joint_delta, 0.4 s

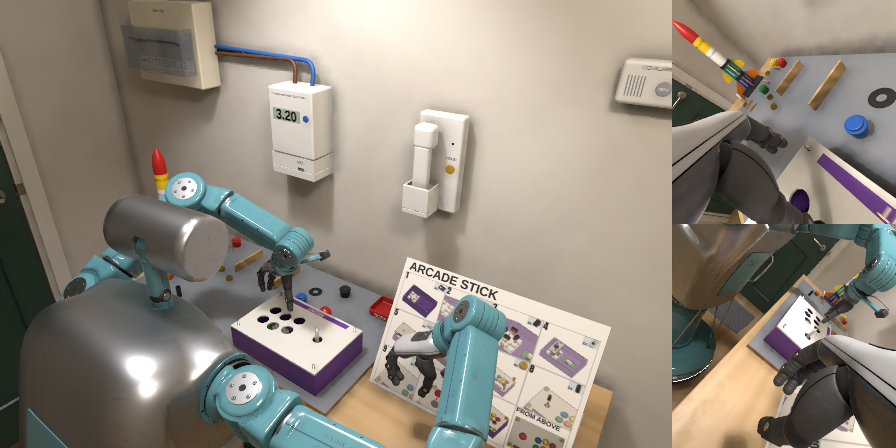R joints 124 93 -86 108 131 -96 -61, 380 -391 144, 0 0 -100, 6 100 0, 38, tips 16 20 124, 24 73 125, 7 73 125. L joints 139 -2 -111 92 111 -106 156, 478 43 108, -4 1 -100, -25 -97 0, 96, tips 15 9 124, 24 -100 126, 6 -103 125. Torso joints 151. Base. Camera -244 -684 842, 71 53 -46, 59 -81 -1

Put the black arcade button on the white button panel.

R501500502501501499502499t500500500i500500500m500500500 L449497537431376483365486t500491501i500502499m500508500 T499
